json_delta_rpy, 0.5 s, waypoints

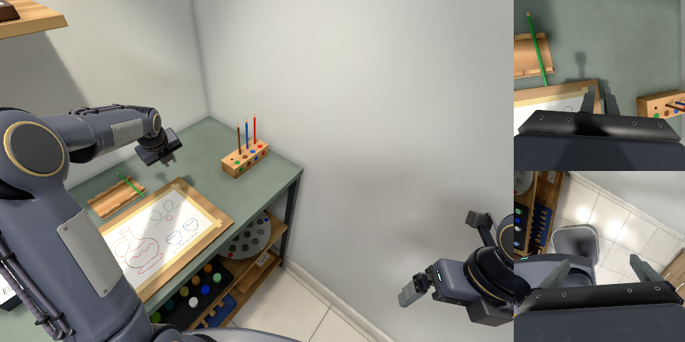R 241 -270 165, 0 0 -100, 0 -100 0, 110. L 541 399 114, 39 13 -91, 72 -66 21, 15. Base. Camera 51 17 627, 69 14 -71, 20 -98 0

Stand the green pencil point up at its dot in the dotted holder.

{"right": {"position": {"x": -0.1, "y": 0.6, "z": 0.2}, "rotation": {"roll": 0.0, "pitch": -0.1, "yaw": 0.0}}, "left": {"position": {"x": -62.9, "y": 155.4, "z": -39.0}, "rotation": {"roll": -24.7, "pitch": 7.1, "yaw": 5.5}}, "base": {"forward": -0.1, "left": 0.1, "turn_left": 0.0}}
